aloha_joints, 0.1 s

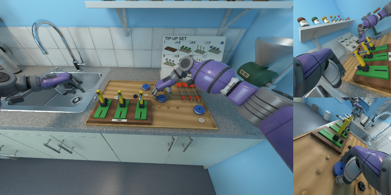R joints 97 28 -73 65 103 -71 -59, 580 -70 24, 1 -1 -100, 2 100 -1, 46, tips 15 16 124, 24 77 126, 6 76 125, -10 40 65. L joints 47 75 -22 91 132 -49 -59, 520 334 114, 28 -41 -87, -62 61 -49, 0, tips 21 -44 80, 17 -48 125, 6 -43 74, -10 -40 66. Torso joints 445. Base. Head 2 44. Camera 163 3 423, 72 3 -69, 4 -100 0
[0.829, 1.306, -0.375, 1.584, 2.306, -0.859, -1.038, 0.00, 0.021, -0.044, 0.080, 0.017, -0.048, 0.125, 0.006, -0.043, 0.074, -0.010, -0.040, 0.066, 1.693, 0.488, -1.268, 1.140, 1.793, -1.233, -1.033, 0.48, 0.015, 0.016, 0.124, 0.024, 0.077, 0.126, 0.006, 0.076, 0.125, -0.010, 0.040, 0.065, 0.445, 0.000, 0.000, 0.000, 0.036, 0.766]

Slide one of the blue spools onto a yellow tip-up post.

[0.829, 1.306, -0.375, 1.585, 2.306, -0.859, -1.038, 0.00, 0.022, -0.044, 0.080, 0.017, -0.048, 0.125, 0.006, -0.043, 0.075, -0.010, -0.040, 0.066, 1.694, 0.489, -1.268, 1.141, 1.793, -1.233, -1.033, 0.31, 0.016, 0.034, 0.121, 0.023, 0.068, 0.124, 0.006, 0.068, 0.123, -0.010, 0.040, 0.062, 0.445, 0.000, 0.000, 0.000, 0.035, 0.766]
